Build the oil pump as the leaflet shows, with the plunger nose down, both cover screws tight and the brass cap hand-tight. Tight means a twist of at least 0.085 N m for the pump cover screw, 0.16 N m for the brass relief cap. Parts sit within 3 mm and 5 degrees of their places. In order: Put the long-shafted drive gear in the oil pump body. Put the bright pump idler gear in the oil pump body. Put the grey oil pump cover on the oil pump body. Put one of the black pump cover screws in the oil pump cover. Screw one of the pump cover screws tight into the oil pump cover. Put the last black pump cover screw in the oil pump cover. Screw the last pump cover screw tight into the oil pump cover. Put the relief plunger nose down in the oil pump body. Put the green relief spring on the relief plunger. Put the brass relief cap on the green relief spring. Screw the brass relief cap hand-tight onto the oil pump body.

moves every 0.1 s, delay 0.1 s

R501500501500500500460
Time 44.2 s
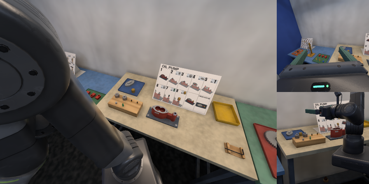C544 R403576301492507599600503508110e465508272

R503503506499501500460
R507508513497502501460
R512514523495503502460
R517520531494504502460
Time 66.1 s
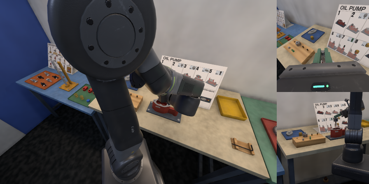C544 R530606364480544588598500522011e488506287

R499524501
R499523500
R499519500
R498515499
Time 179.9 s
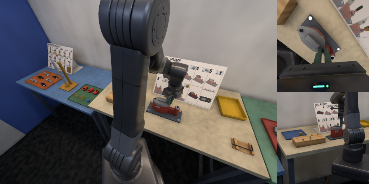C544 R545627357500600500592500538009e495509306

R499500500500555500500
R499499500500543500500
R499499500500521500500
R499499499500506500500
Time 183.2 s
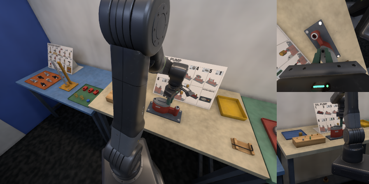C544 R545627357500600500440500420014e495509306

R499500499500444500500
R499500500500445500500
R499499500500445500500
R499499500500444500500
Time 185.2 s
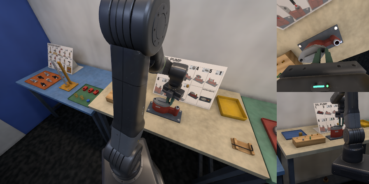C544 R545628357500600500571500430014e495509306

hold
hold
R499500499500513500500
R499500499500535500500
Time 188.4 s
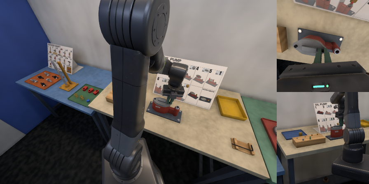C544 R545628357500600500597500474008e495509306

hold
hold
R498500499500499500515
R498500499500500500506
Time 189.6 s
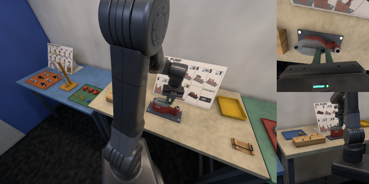C544 R544628357500600500600500502014e495509306

R500500500500444500500
R499500500500444500500
R499500499500444500500
R500501500500444500500
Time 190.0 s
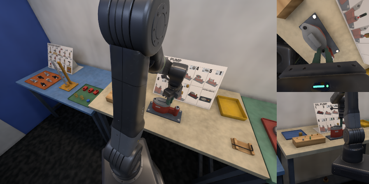C544 R544628357500600500566500575014e495509306

R500500500500444500500
R500501500500444500500
R499500499500444500500
R499500500500444500500
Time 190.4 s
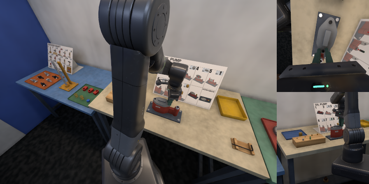C544 R545628357500600500499500600014e495509306

R499501500500444500500
R499501500500444500500
R500501499500444500500
R500501500500444500500
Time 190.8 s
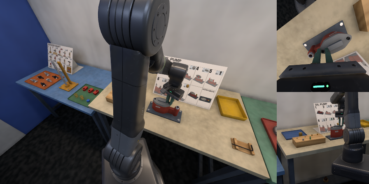C544 R544627357500600500426500567014e495509306

R499500500500444500500
R499500500500444500500
R499500500500444500500
R499500500500444500500
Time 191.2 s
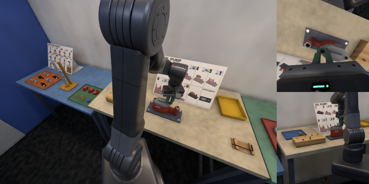C544 R544628357500600500400500490014e495509306

R499500500500445500500
R499500500500445500500
R499500500500444500500
R499500499500444500500
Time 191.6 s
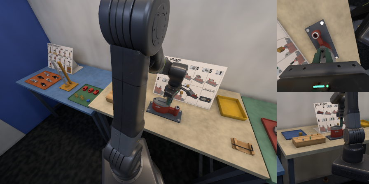C544 R544628357500600500448500414014e495509306

R499500499500444500500
R499500500500444500500
R499500500500444500500
R499500499500444501500
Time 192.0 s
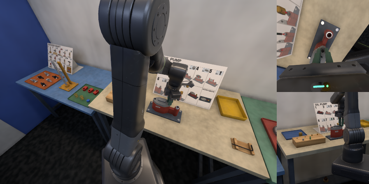C544 R544628357500600500529500404014e495509306

R499500499500448501500
R499500499500467500500
hold
hold
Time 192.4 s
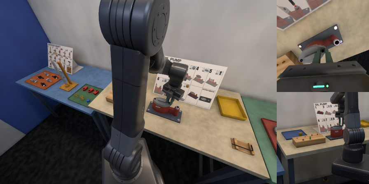C544 R544628357500600500571500430014e495509306

hold
R499500500500500500486
hold
hold
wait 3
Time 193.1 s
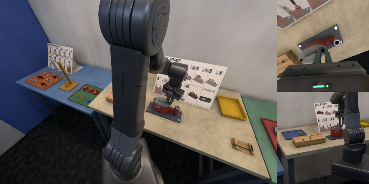C544 R544628357500600500571500430009e495509306

R499500500500512500500
R499500500500535500500
R499500500500550500500
R499500499500555500500
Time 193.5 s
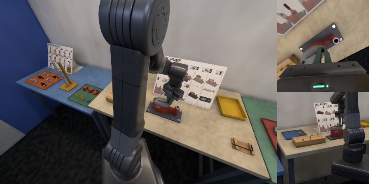C544 R544628357500600500553500415009e495509306

R500500499500556500500
R500500499500556500500
R499500499500556500500
R499500499500556500500
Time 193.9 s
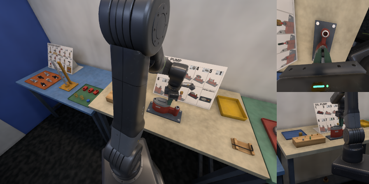C544 R544628357500600500464500407009e495509306

R499500498500556500500
R499500498500556500500
R499500498500556500500
R499500498500556500500
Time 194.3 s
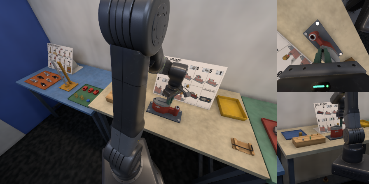C544 R544628357500600500411500454009e495509306

R499501498500556500500
R499501498500556500500
R498501498500557500500
R498501498500557500500
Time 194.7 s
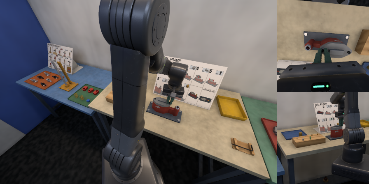C544 R545628357500600500406500534009e495509306

R498501498500556500500
R498501498500556500500
R498501498500556500500
R498501499500556500500
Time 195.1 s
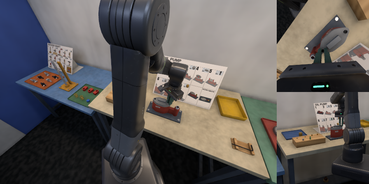C544 R545628357500600500462500593009e495509306

R498501499500556500500
R498501499500556500500
R498501499500556500500
R498501499500556500500
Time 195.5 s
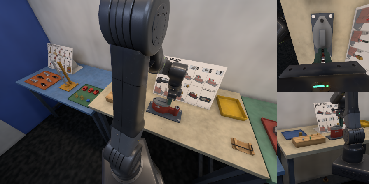C544 R545628357500600500553500585009e495509306

R498501499500555500500
R498501499501555500500
R498501499501556500500
R498501499500556500500
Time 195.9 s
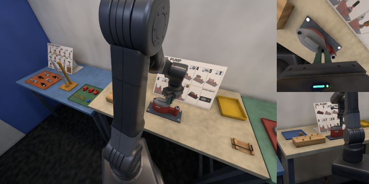C544 R545628357500600500596500529009e495509306

R498501500500544500500
R499501500500522500500
hold
hold
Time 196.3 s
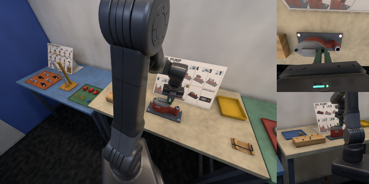C544 R545628357500600500595500470009e495509306

R499500500
hold
hold
hold
R499500500500500500500
hold
hold
hold
R499500500500500500514
R499500500500500500505
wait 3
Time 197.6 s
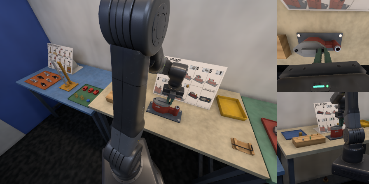C544 R545628357500600500595500469014e495509306

R499500500500486500500
R499500499500463500500
R499501499500448500500
R499501499500445500500
